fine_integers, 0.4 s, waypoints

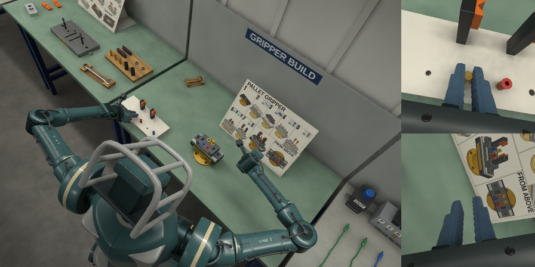R 542 -244 175, 66 -2 -75, 68 -41 61, 14. L 564 388 44, 68 -22 -69, -31 -95 0, 10. Base. Camera -185 -212 1253, 55 17 -82, 44 -89 11
54157,-24403,17527,21989,14179,8117,1403,56381,38834,4405,27506,-4417,11679,1011,0,0,0

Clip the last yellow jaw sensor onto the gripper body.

54155,-24411,17525,21990,14178,8117,1403,56517,36536,9869,27498,-4416,11697,3,9,4,-1
